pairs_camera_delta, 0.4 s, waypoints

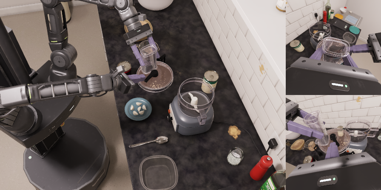R -5 -74 1318, 69 -14 71, 60 65 -47, 0. L 30 -156 1327, 43 89 19, -83 46 -30, 68. Camera 1325, -1 -58 -81

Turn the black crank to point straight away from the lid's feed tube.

R: position x=+27 y=+11 z=-8 rotation rx=+3.6 ry=-1.8 rz=-10.8 grip=+1 | L: position x=-4 y=+1 z=-2 rotation rx=-0.5 ry=+0.0 rz=+1.6 grip=-10
